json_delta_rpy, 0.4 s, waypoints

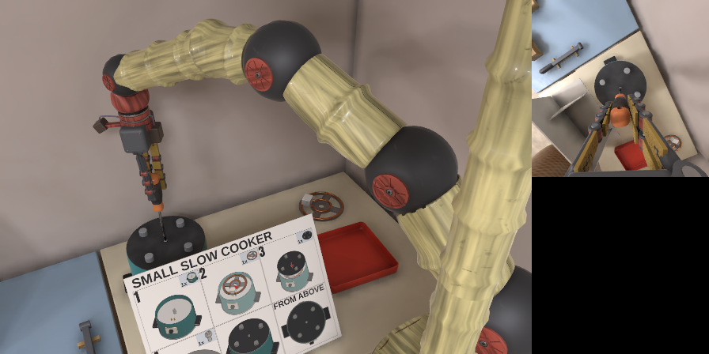R 732 274 303, -2 -3 -100, 85 -52 0, 31. Base. Camera -181 456 976, 71 -37 -59, -48 -87 -4

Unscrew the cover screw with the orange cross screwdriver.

{"arm": {"position": {"x": -1.4, "y": 0.3, "z": -3.8}, "rotation": {"roll": -0.2, "pitch": -0.3, "yaw": 52.6}, "grip": 0.16}, "base": {"forward": -0.2, "left": 0.0, "turn_left": 0.0}}
